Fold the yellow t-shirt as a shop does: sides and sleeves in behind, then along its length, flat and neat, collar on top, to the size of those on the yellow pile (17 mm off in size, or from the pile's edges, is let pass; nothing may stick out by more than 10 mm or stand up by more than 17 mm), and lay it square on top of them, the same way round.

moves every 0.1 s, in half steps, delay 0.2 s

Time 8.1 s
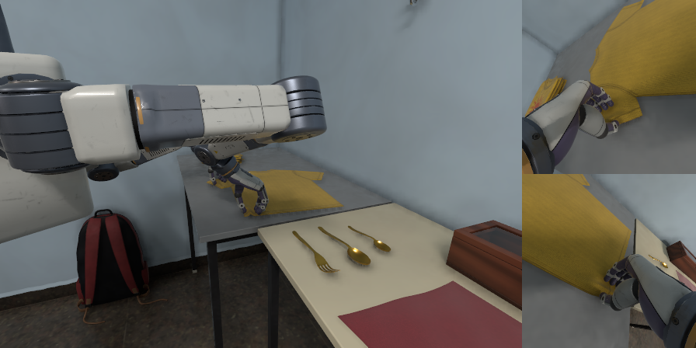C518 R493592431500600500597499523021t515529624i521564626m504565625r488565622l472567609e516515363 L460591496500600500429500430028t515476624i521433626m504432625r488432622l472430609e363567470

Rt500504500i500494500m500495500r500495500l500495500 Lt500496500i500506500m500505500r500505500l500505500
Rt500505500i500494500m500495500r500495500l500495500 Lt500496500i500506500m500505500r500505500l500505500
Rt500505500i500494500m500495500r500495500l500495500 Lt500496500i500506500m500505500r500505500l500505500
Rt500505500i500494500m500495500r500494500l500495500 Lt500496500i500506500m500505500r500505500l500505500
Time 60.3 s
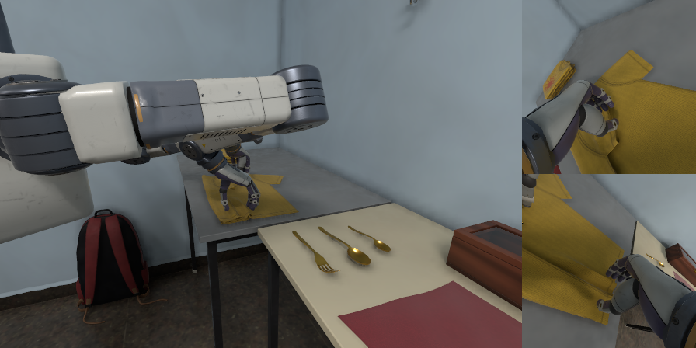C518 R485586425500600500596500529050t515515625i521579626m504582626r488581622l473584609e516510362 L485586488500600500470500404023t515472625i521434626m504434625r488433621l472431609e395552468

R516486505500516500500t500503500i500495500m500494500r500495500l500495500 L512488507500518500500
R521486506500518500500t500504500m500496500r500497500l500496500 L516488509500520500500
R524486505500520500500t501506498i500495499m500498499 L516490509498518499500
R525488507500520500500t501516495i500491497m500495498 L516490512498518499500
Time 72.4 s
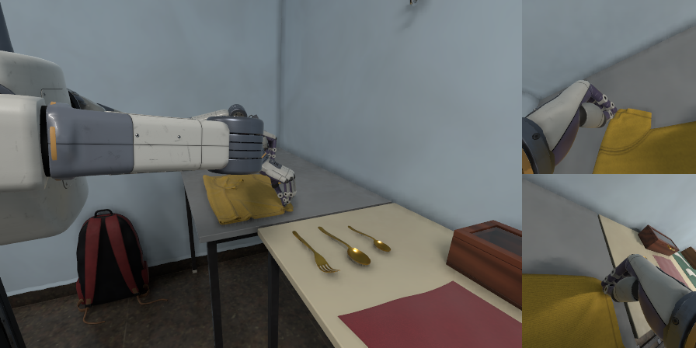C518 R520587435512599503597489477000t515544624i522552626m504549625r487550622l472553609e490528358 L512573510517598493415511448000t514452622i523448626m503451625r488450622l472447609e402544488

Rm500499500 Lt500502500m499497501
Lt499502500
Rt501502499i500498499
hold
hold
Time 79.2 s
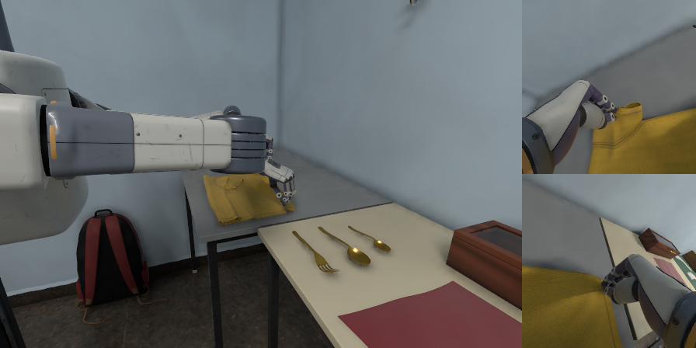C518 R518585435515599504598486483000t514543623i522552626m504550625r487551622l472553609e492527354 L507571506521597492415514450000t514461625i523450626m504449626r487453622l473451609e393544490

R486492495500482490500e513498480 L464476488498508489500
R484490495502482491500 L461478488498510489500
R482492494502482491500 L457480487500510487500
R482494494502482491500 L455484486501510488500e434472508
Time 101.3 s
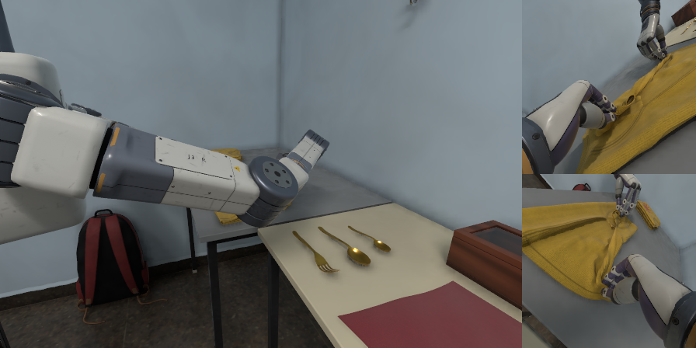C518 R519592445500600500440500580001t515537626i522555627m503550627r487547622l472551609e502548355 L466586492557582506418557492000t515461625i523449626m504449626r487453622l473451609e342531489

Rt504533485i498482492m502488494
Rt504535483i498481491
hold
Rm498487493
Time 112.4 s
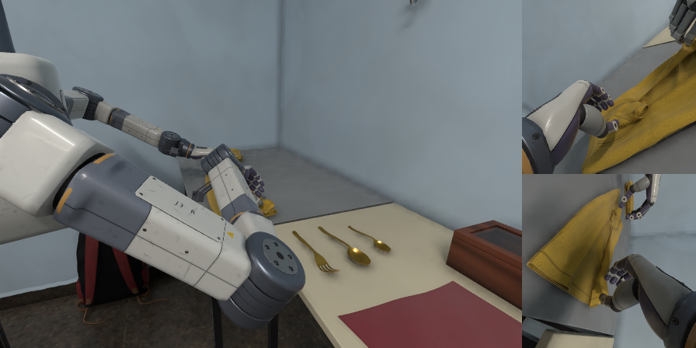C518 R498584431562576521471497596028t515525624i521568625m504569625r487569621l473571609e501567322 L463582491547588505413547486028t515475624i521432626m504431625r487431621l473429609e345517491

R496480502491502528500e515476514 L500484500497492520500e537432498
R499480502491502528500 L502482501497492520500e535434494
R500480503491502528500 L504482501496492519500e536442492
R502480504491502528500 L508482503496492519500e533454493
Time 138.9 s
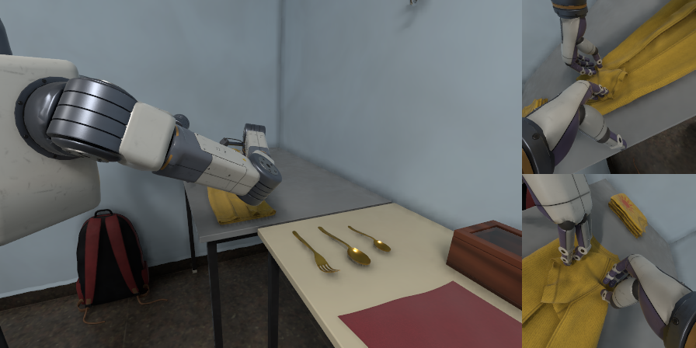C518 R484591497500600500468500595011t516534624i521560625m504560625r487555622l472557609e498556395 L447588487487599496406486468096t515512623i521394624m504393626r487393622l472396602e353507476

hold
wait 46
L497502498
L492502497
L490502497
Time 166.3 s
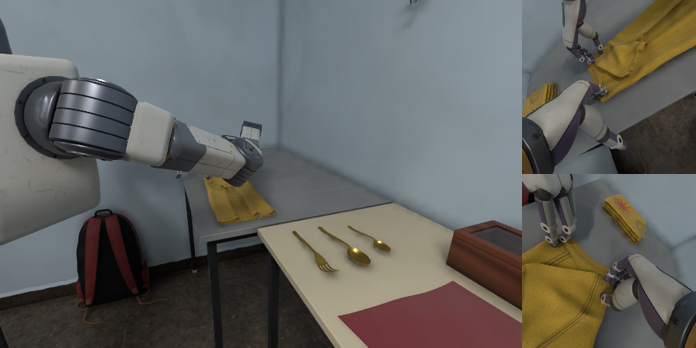C518 R481591511500600500468500595022t515528624i521565625m505565625r487565622l472568609e488549408 L433589502487599496406486468096t515512623i521394624m504394625r487393622l472396602e342510477

R500474500 L500474500
R500478500t500501501m500499500 L500478500
hold
L500498500
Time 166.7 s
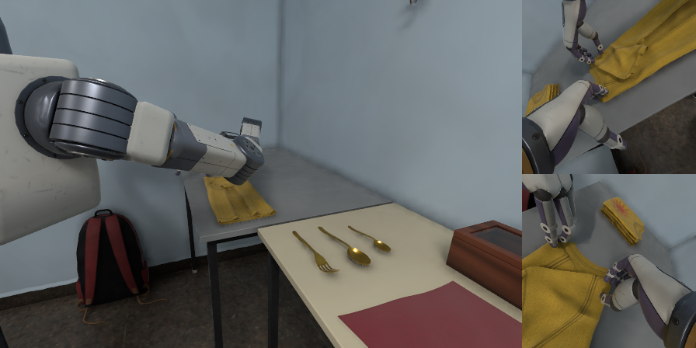C518 R481587511500600500468500595023t515528624i521565625m504566625r487565622l472568609e488548409 L433584502487599496406486468096t515512623i521394624m503394625r487393622l472396602e341508477

hold
hold
hold
R500496500500496500500t500495500i500505500m500505500r500505500l500505500 L500496500500494500500t500490501i500505501m501506500r500506500l500504502
R500492500500492500500t500493500i500507500m500507500r500507500l500507500 L500494500501488498500t500482501i500512501m501513500r500512500l500509505
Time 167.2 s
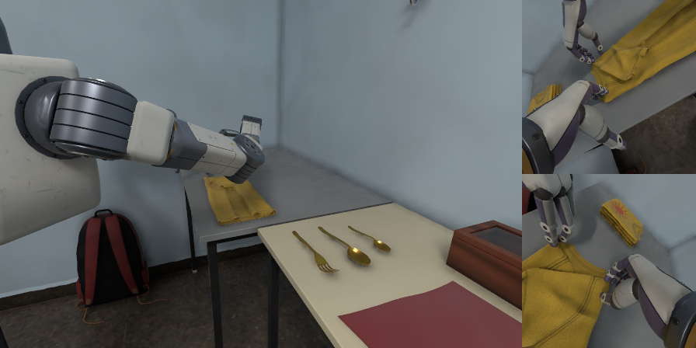C518 R481586511500600500468500595022t515529625i521565625m504565625r487565622l472568609e489547409 L433584502487599496406486468096t515512623i521394624m503394625r487393622l472396602e341508477

R498490499500490500500 L501490498501484498500i500512501r500511500l500508504
R497490498500490500500 L500490497501484498500t500486500i500508499m500512500r500511500l500506503
R498488496500490500500 L501488496503482500500t500486500i500508499m500512500r500511500l500508503
R498488496500488500500 L499490494503480500500t500486500i500510499m500512500r500511500l500508503e505476496
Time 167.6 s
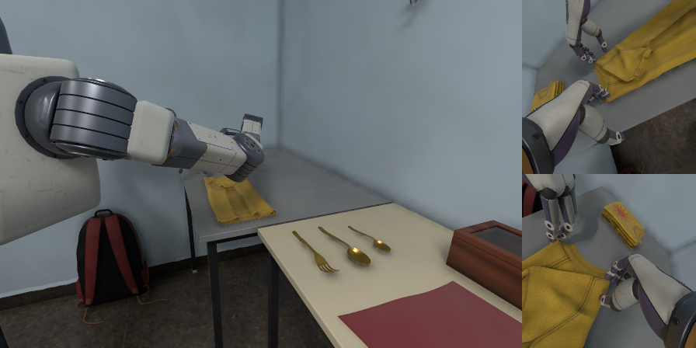C518 R480584511500600500462500593034t515522625i521572625m504572625r487572622l472574609e488546409 L433582502488599495409487460074t515495624i521407626m504406625r487405622l472404606e340505477

R498488496500486500500 L500488493501480498500t500488500i500512500m500512500r500511500l500510502e508474496
R495490494500486500500 L502488491501478498500t500497500i500512500m500512500r500512500l500513500
R494488491500486500500 L500488490503476500500t500499500i500511500m500506500r500511500l500511500
R493488490500486500500 L500490487503476500500t500499500i500505500m500505500r500505500l500508499
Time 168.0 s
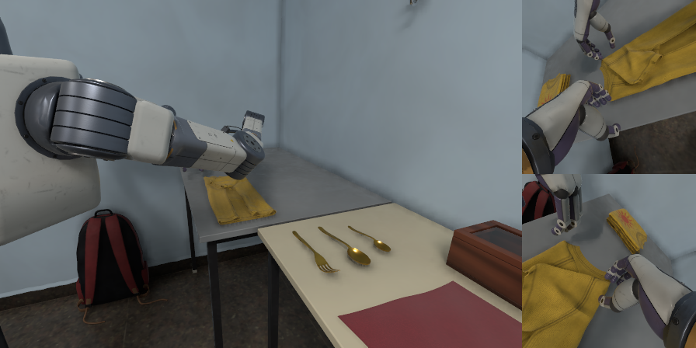C518 R480582511500600500455500589035t515522625i521572625m504572625r487572622l472575609e488545410 L433580501489599495415488448049t515482624i521417625m504418625r487416622l472412610e341501476

R492488487500484500500 L500490483503474500500i500504500m500503500r500503500
R491490486500484500500 L501490478501474498500t500502500i500499500m499500500
R490490483500484500500 L503490477502474497500t500494499i500504499m500502499l500501500
R487490480500484500500e512498494 L502490474504472498500t500499500i500501500m500501500
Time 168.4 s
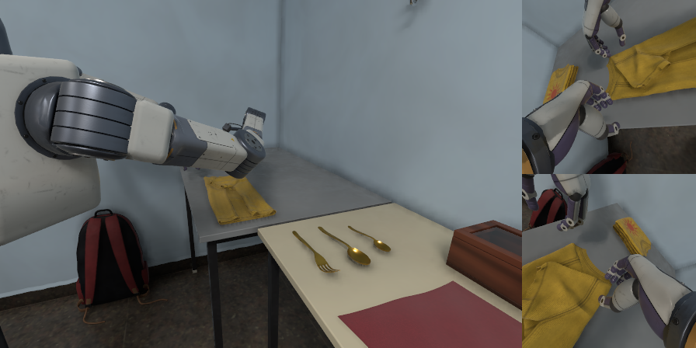C518 R478580508500600500445500584035t515522625i521572625m504572625r487572622l472575609e489544410 L433578498491599495426490433038t515480624i521427625m504427625r487426622l472425609e342497475

R486490479498482499500 L502490471503472500500t500493499i500504500m500502500
R484490478500482500500 L503492470503472500500t501487497i500506499m500504499
R484492475499482502500 L504494465501472498500t500501500i500499500m500500501e525484494
R483494472499484502500 L503494462501472498500t500505501
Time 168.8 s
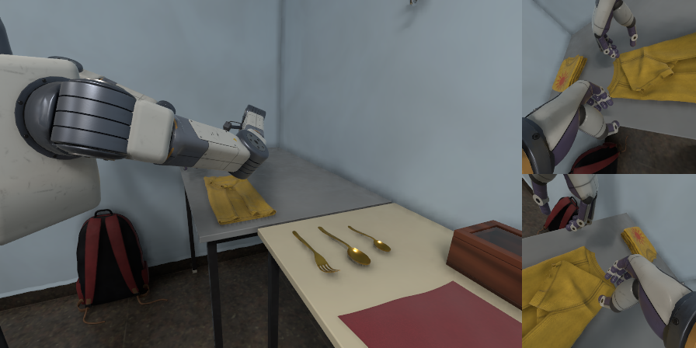C518 R476577504501600500435500576035t515522625i521572625m504572625r487572622l472575609e491544408 L434575493494600496441493420033t515477624i521429625m504428625r487427622l472426609e344494474

R480494470500484500500 L503496460503474500500m500498501
R480494470500484500500 L501496458503474500500
R480494467500484500500 L503498457503472500500
R478496466499482502500 L504498455501472498500
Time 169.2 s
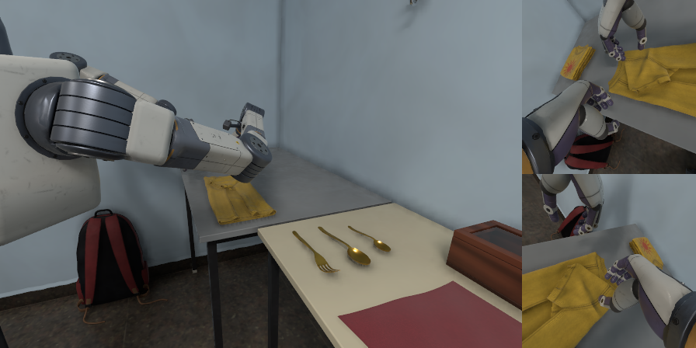C518 R472576498500600501425500566035t515522625i521572625m504572625r487572622l472575609e494547405 L434574484496600497461495408034t515478624i521428625m504428626r487427622l472426609e351491473

R478498466497484500500 L503500452501476498500
R478498466498484499500 L503500452503476500500e541490489
R475498466500486500500 L503500452503476500500e542490487
R478500466499486502500 L503500452501478498500e540496487
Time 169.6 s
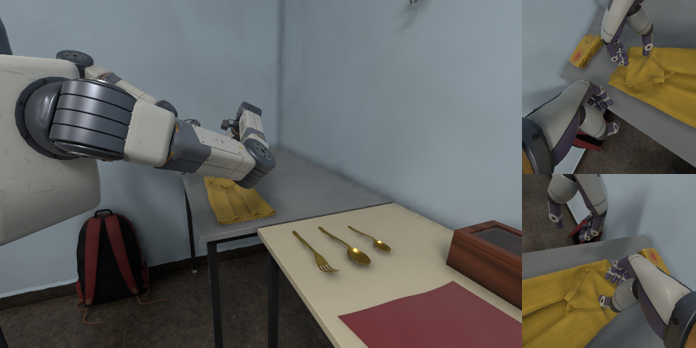C518 R468575491500600500418500558035t515522625i521572625m504572625r487572622l472575609e495549403 L435574475498600497478497403035t515478624i521428625m504428625r487427622l472426609e357490472

R478500466499486502500 L502502454500478500500
R479498469500488500500 L503502457502480501500
R479500469500488500500 L504502458503482500500
R482500471500490500500 L503504460501484498500
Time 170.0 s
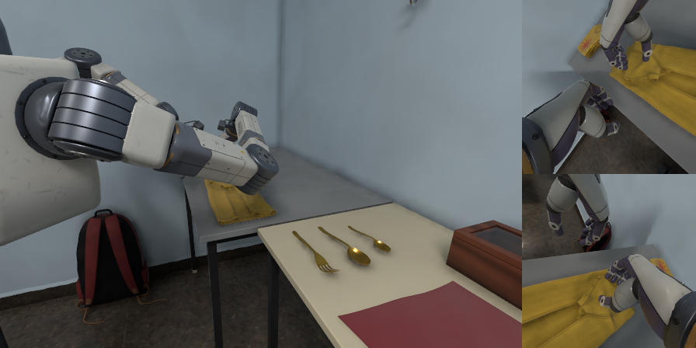C518 R462574483500600500412500548035t515522625i521572625m504572625r487572622l472575609e497552398 L436574464499600499497499400035t515478624i521428625m504428625r487427622l472426609e368489469

R483500472500492500500 L503504462500484500500
R485502476499492502500 L503502467500486500500
R491502486 L502500481
L501500496500498500500
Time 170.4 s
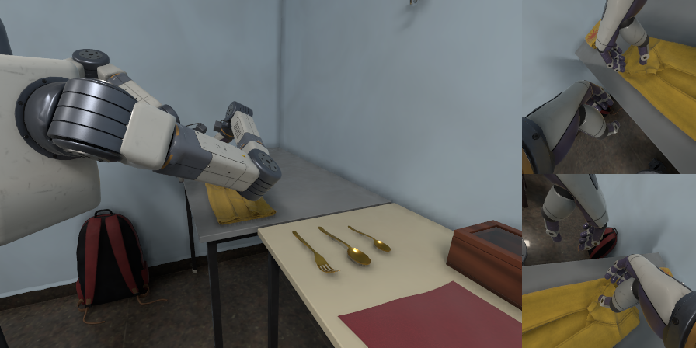C518 R458574477501600501409500542035t515522625i521572625m504572625r487572622l472575609e498554396 L436574456500600500508500400035t515478624i521428625m504428625r487427622l472426609e373490467

hold
R499500502
hold
hold
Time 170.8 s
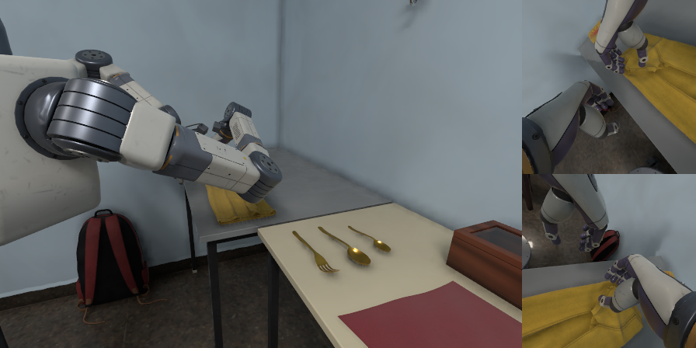C518 R457575476500600500408500540035t515522625i521572625m504572625r487572622l472575609e498555396 L437574454500600500512500401035t515478624i521428625m504428625r487427622l472426609e375491466

B500500496
B500500486
B500500471
L501500498 B500500456
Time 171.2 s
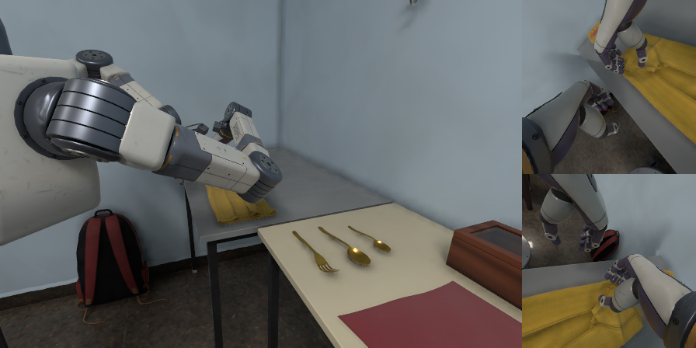C518 R459575474500600500409500542035t515522625i521572625m504572625r487572622l472575609e499555394 L438574453500600500510500400035t515478624i521428625m504428625r487427622l472426609e377491466

B500500443
B500500435
B500500431
B500500432
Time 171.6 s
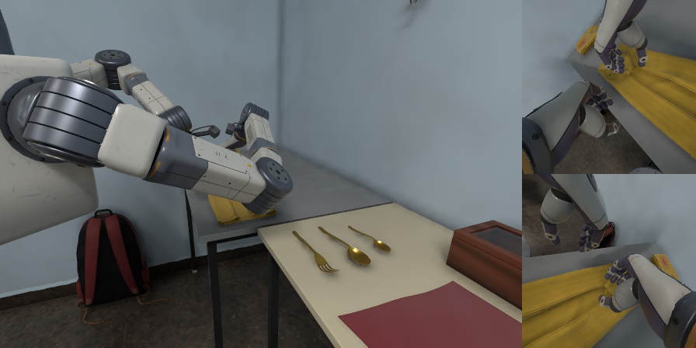C518 R475575463500600500416500554035t515522625i521572625m504572625r487572622l472575609e503555381 L452574445500600500496500400035t515478624i521428625m504428625r487427622l472426609e390491466

B500500435
B500500442
B500500452
B500500465
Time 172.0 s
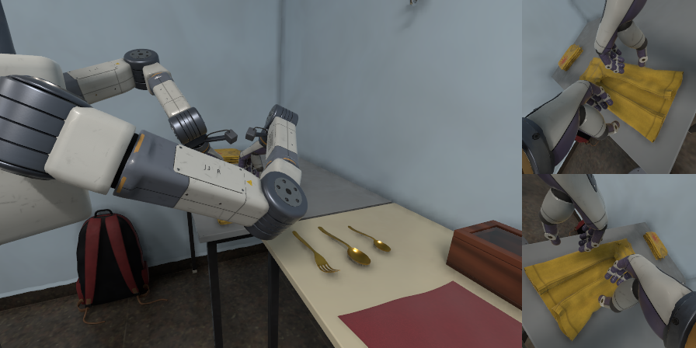C518 R498575440500600500430499571035t515522625i521572625m504572625r487572622l472575609e506555350 L471574427500600500474500404035t515478624i521428625m504428625r487427622l472426609e418491461

B500500481
hold
hold
hold
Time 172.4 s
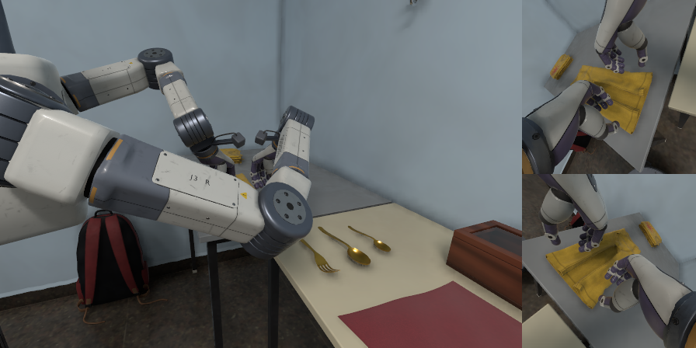C518 R504575431500600500435499576035t515522625i521572625m504572625r487572622l472575609e506555341 L476574421500600500467500406035t515478624i521428625m504428625r487427622l472426609e426491459

hold
hold
R501508498 L501508498
R500518497 L502516497
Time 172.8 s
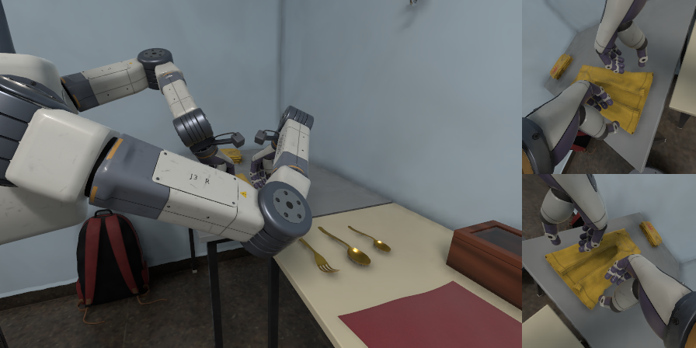C518 R503575432500600500435500576035t515522625i521572625m504572625r487572622l472575609e506555342 L475574421500600500467500406035t515478624i521428625m504428625r487427622l472426609e425491459

R500524497 L502524497
R500526497 L504526495
R500530497 L504528495
R500530497 L504528495
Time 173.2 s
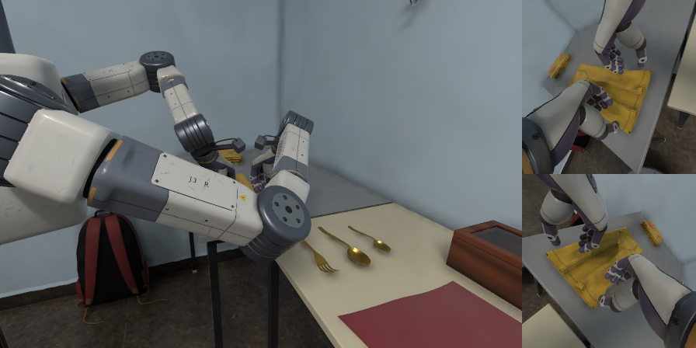C518 R503579431500600500435500576035t515522625i521572625m504572625r487572622l472575609e505557340 L476579420500600500467500406035t515478624i521428625m504428625r487427622l472426609e427494458

R500528497 L502528497
R500528497 L502528497e508528499
R501526498 L501526496e505538506
R501526498 L500524497e505534504
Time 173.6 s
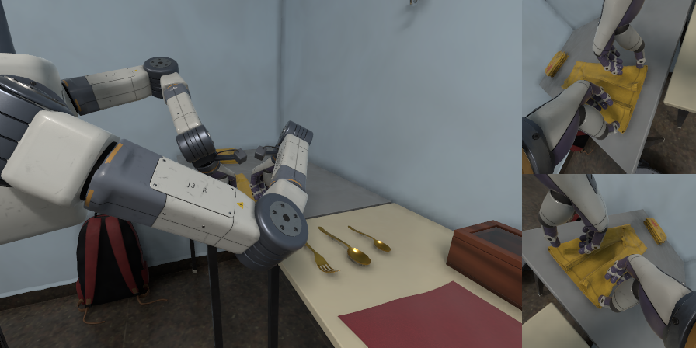C518 R503585431500600500435500576035t515522625i521572625m504572625r487572622l472575609e504560339 L477585420500600500467500406035t515478624i521428625m504428625r487427622l472426609e429499457

R500522500 L500522500e503524502
R498520499 L500520500
R500514500 L503516500
R500512500 L501512498
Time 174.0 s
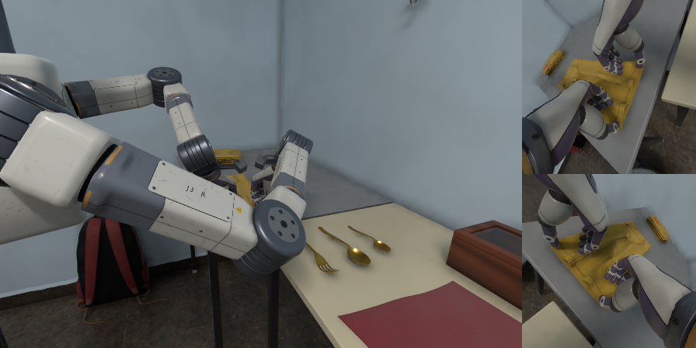C518 R503590430500600500435500576035t515522625i521572625m504572625r487572622l472575609e503561338 L477589419500600500467500406035t515478624i521428625m504428625r487427622l472426609e430504458

R500508500 L500506500
Rt500500499
hold
Rt500500499 Lt500501501i500500501
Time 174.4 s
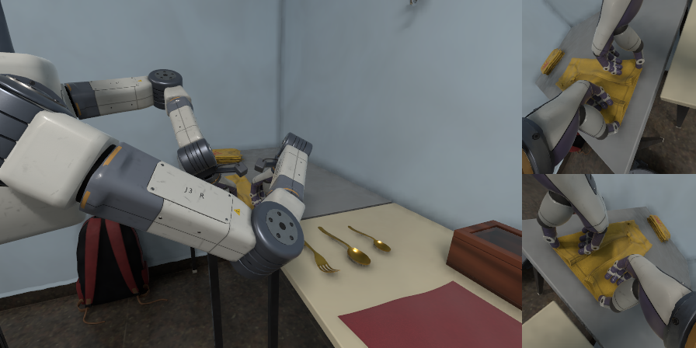C518 R503591430500600500435500576035t515522624i521572625m504572625r487572622l472575609e503562338 L477591419500600500467500406035t515478624i521428625m504428625r487427622l472426609e430506458

Rt500504500i500495500m500495500r500495500l500494500 Lt500496501i500504501m500505500r500506500l500506500
Li500504500
Ri500495500m500495500r500495500 L500504500t500494500i500507500m500505500r500506500
Rt500504500i500495500m500495500r500495500l500495500 Lt500493500i500507500m500505500r500506500l500505500
Rt500504500i500495500m500495500r500495500l500495500 Lm500505500r500506500l500505500
Ri500495500m500495500r500495500l500495500 Lt500494500i500507500m500505500r500506500l500505500
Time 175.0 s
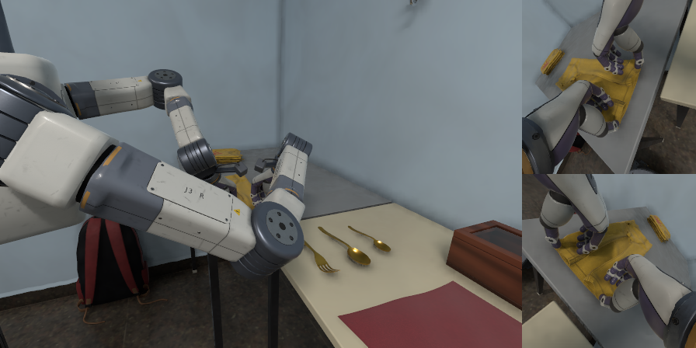C518 R503591430500600501435500576028t515525624i521567625m504567625r487567622l472569609e503562338 L477591419500600500467500406026t515474625i521433626m504433625r487433622l472431609e430506458

Rt500504500i500494500m500495500r500495500l500495500 Lt500494500i500508500m500505500r500506500l501505500
Rt500504500i500494500m500495500r500495500l500495500 Lt500493499i500508499m500505500r500506500l500505500
Rt500505500i500494500m500495500r500495500l500495500 Lt500493499i500509499m500506500r500506500l500505500
Rt500505500i500494500m500495500r500495500l501495500 Lt500493500i500509499m500506500r500506499l500504500
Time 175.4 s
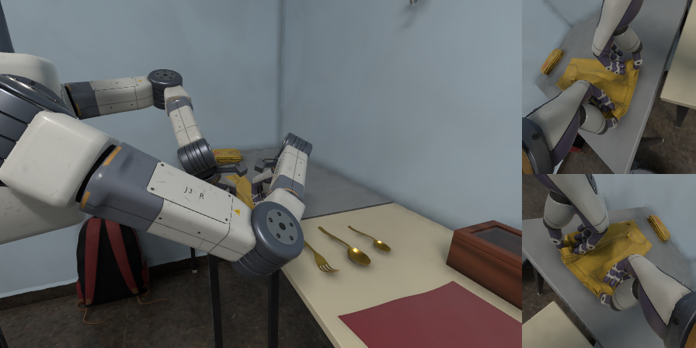C518 R503591430500600500435500576018t515528624i521561626m504561625r487561622l472562609e503562338 L477591419501600500467500406013t515468625i521440627m504439626r487441622l472438609e430505458

Rt500505500i500493500m500495500r500495500l501495500 Lt500495500m500506500r500506499l500505500
Rt500505500i500493499m500495500r500495500l500495500 Lt500495500i500508499m500506500r500506500l500505500
Rt500506500i500492499m500494500r500494500l500495500 Lt500492499m500506499r500505500l500505500
Rt500506500i500492498m500494500r500494500l500495500 Li500506498m500507499r500504500l501505500
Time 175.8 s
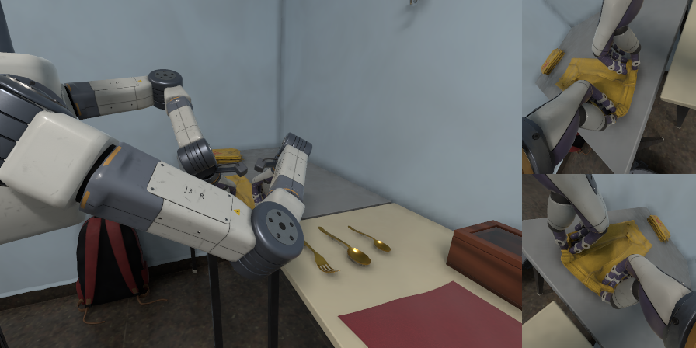C518 R503591430500600501435500576009t515532625i521556627m504556626r487555622l473556609e503562338 L477591419501600500467500406002t515463625i521447626m504445626r487448621l472444609e430505458

Rm500493499r500494500l500495500 Lt500496499i500503499m500507499l501505500
Rt500506499i499497499m500497499 Lt501485495i499509497m500504498
Rt501518495i498491497m501494497 Lt502473489i498515494m501506496l500502500
Rt503529489i498485494m501492496 Lt504464483i497520491m501508494
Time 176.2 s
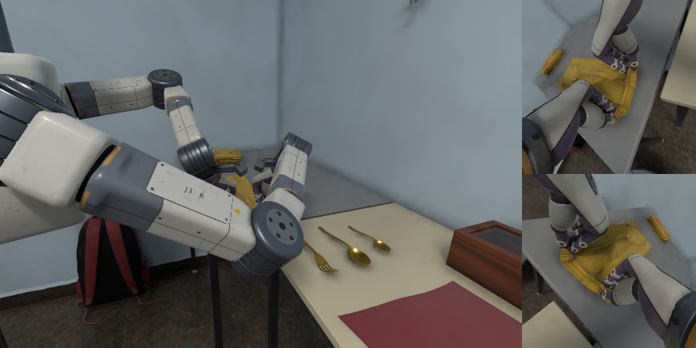C518 R503591430500600501435500576003t515533626i522551626m503552627r487548622l472550609e503562338 L477591419501600500467500406000t515463626i522449626m504450626r487453622l473450609e430505458

Rt504535484i498480491m501489494 Lm501508495
hold
Rt503534484
Lm500508496
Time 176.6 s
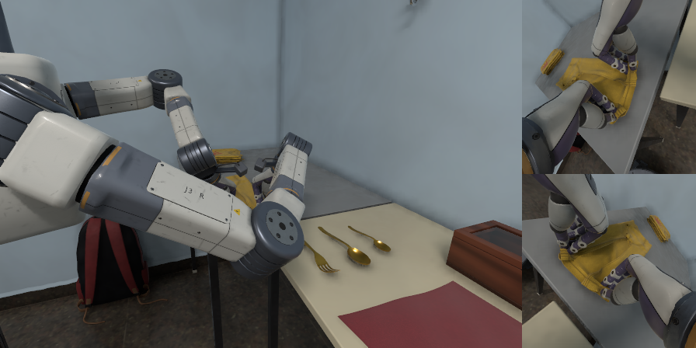C518 R503591430500600501435500576000t515536625i522551626m503552626r487547622l472549609e503562338 L477591419500600500467500406000t514460625i522449626m504450625r487453622l472451609e430506458

hold
hold
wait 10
R503500500 L500498500
R504494498 L501490498
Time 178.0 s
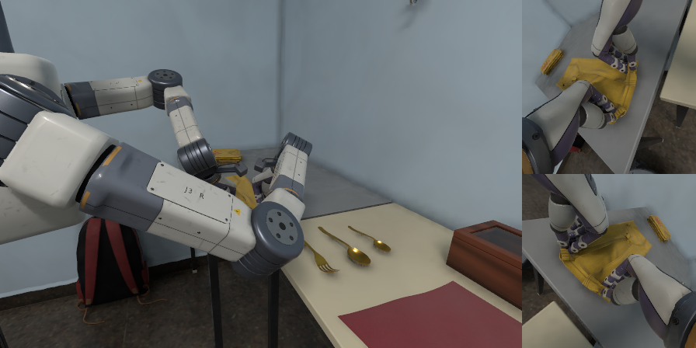C518 R503591430500600500435500576000t515536625i521551626m502552626r487547622l472549609e503562338 L477591419500600500467500406000t514460625i522449626m503450625r487453622l472451609e430506458

R504486495 L502484497
R503478492 L502478494
R503474490 L502476491
R504472488 L504474488
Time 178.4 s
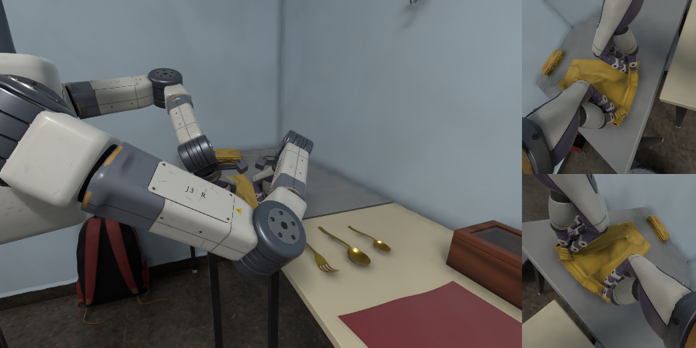C518 R504588429500600500435500576000t515536625i521551626m502552626r487547622l472549609e503561337 L477588418500600500467500406000t513460625i522449626m503450625r487453621l472451609e430504457

R505474486 L506474485
R506474485 L505474484
R507474480 L507474480
R507474480 L507474478
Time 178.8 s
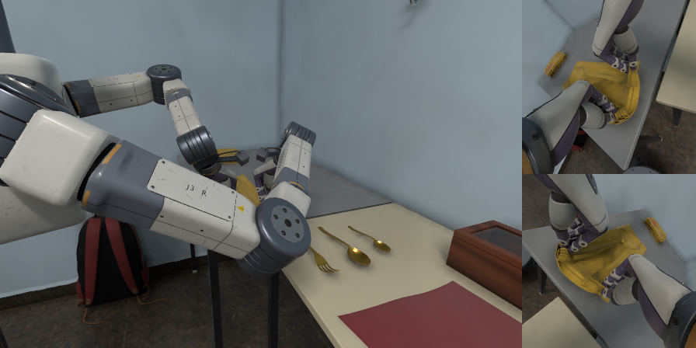C518 R505583426500600500435500576000t515536625i521551626m502552626r487547622l472549609e505559336 L478582415500600500467500406000t513460625i522449626m503450625r487453621l472451609e431501456

R507476480 L507476478e508496486
R508478479 L507480480e506514495
R507480480 L506484482e506522499
R505484484 L505486484e508518493
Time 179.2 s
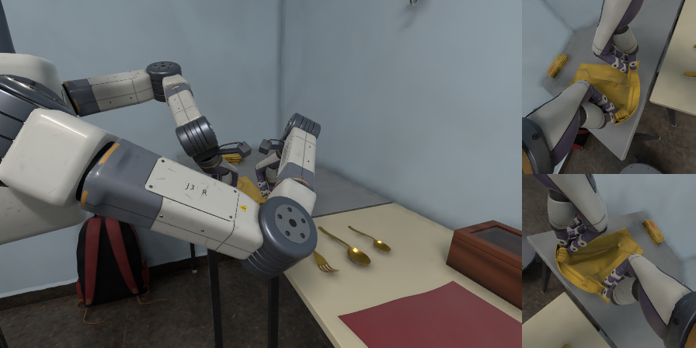C518 R506578423500600500435500576000t515536625i521551626m502552626r487547622l472549609e506558333 L480577411500600500467500406000t513460625i522449626m503450625r487453621l472451609e432500454

R503492490 L503492490e505508494
Le501504498
hold
hold
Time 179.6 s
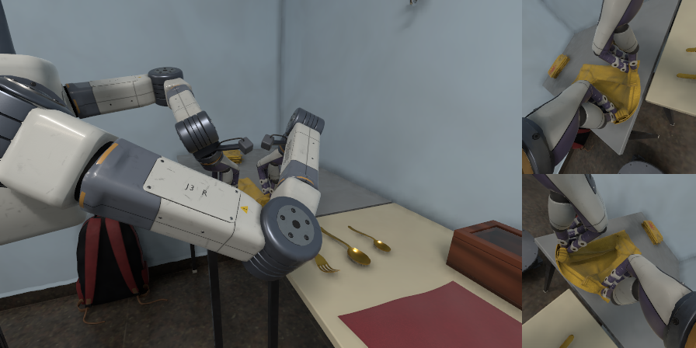C518 R507575420500600500435500576000t515536625i521551626m502552626r487547622l472549609e507557331 L480575408500600500467500406000t513460625i522449626m503450625r487453621l472451609e433503453

R500500500
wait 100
R505496494 L503496492e505504494
R510492487 L504492485e506516495
R512488484 L504490481e508518493
